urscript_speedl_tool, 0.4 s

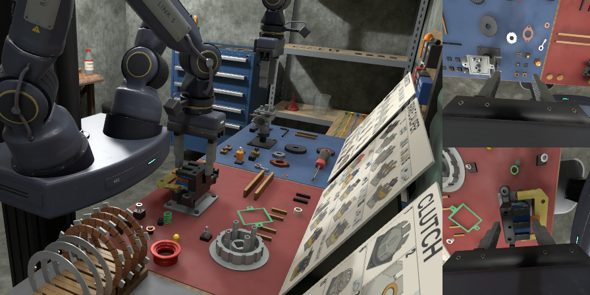R -34 320 754, 0 100 0, -92 0 40, 60. L 144 187 1081, 0 100 0, -40 0 -92, 60. Base. Camera 411, 3 34 94, 100 -8 0

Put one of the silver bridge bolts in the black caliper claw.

speedl(in_tool([-0.002, 0.000, -0.032, 0.00, 0.00, 0.00]), a=5) # right
rq_move(124) # right
speedl(in_tool([0.000, 0.000, 0.000, 0.00, 0.00, 0.00]), a=5) # left
rq_move(116) # left
set_base([0.000, 0.000, 0.000])
